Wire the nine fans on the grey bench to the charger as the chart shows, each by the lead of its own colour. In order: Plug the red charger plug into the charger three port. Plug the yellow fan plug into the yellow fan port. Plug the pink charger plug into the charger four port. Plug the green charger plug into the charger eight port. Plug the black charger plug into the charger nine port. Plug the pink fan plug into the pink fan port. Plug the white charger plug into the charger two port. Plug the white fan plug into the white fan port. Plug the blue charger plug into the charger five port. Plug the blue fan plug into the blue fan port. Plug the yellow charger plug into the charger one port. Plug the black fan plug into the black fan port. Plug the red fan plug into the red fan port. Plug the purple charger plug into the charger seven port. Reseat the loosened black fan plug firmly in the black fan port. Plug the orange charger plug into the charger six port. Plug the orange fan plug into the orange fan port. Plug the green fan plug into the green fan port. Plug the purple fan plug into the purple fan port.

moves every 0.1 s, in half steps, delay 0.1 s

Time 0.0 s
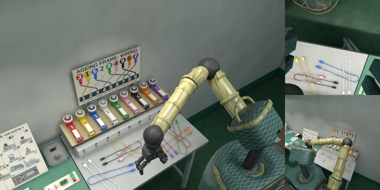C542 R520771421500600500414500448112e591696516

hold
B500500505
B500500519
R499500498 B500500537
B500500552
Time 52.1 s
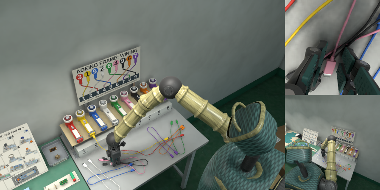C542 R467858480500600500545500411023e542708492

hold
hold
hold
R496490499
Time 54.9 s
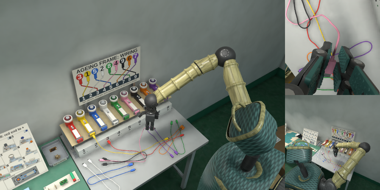C542 R523816520500600500502500600015e622700551

R534486532502442499500
R513502523499450498500
R487518514499454498500
R465530501502446499500
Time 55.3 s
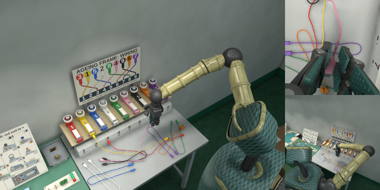C542 R528815527500600500459500591015e633705555

R453536488502436499500
R447538482500428500500
R443538483501426502500
R443540481501424502500
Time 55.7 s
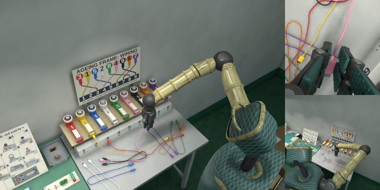C542 R516824524500600500416500554015e619714556

R442540479501422502500
R443540481500422500500
R442540479500422500500
R443540481501424502500
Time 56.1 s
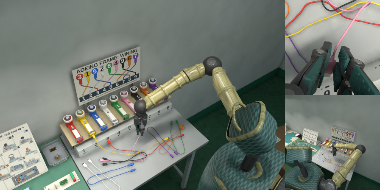C542 R503833520501600500400501497015e605723555

R441542481501424502500
R433548481500430500500
R425554486500440500500
R430554501501462502500
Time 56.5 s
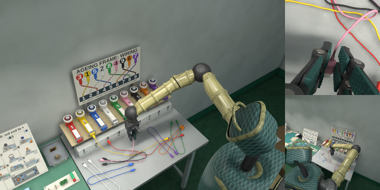C542 R491842516501600500413501451015e594731553

R442548516501484502500
R463532523
R479520520
R491508511
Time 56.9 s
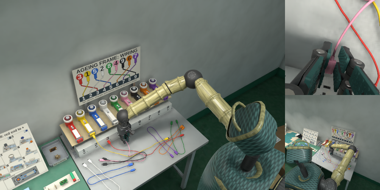C542 R480851520501600500420500441015e583741550

hold
hold
R500498500
hold
R494498502498500501500
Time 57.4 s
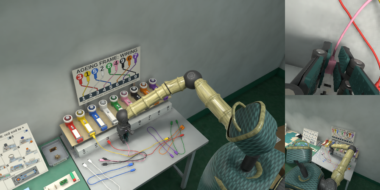C542 R479852520500600500419500441015e583742549

R487498506496500501500
R485498506496500501500
R485496506497500503500
R491496505
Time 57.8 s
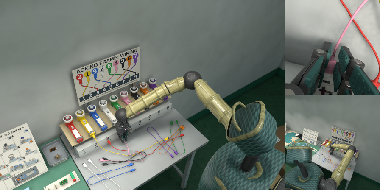C542 R477851521500600498419498441015e582743549

R495498505
R496500507
R494500508
R492500508
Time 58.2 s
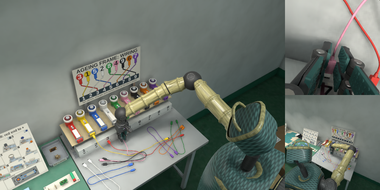C542 R475851523499600497419497441015e582744549

R492498508
R494498508
hold
hold
